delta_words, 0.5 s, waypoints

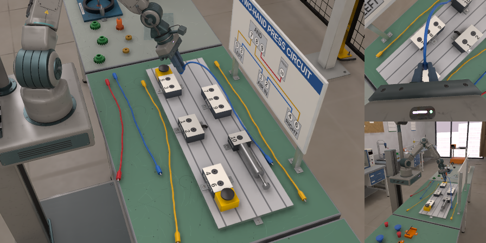R -3 988 1240, 44 88 -15, -34 1 -94, 14. Camera 1928, 0 72 70, 100 0 0

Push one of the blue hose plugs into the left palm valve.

R left 33 down 24 near 4 tipnear 4 ccw 16 tipright 16 close 13
